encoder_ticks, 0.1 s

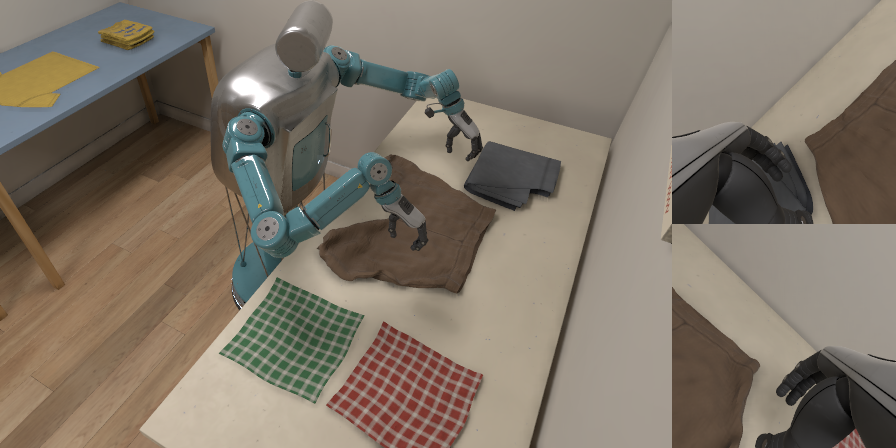R joints 78 42 -49 109 52 -98 49, 570 -218 951, -6 0 -100, 100 -1 -6, 45, tips 15 17 124, 21 77 125, 4 77 125. L joints 75 38 -45 109 48 -101 47, 571 205 949, -7 0 -100, -100 0 7, 46, tips 15 -16 124, 21 -77 125, 4 -78 126. Torso joints 209. Base. Camera 833 -1048 1852, -35 62 -71, 87 49 0
2939,2529,1493,3291,2634,935,2609,45,15,17,124,21,77,125,4,77,125,2907,2482,1537,3286,2596,898,2588,46,15,-16,124,21,-77,125,4,-78,126,209,0,0,2048

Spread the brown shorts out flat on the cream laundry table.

2933,2491,1470,3223,2589,982,2587,47,15,16,124,21,78,125,4,78,126,2903,2447,1515,3217,2552,950,2566,47,15,-16,124,21,-78,125,4,-78,126,209,0,0,2048
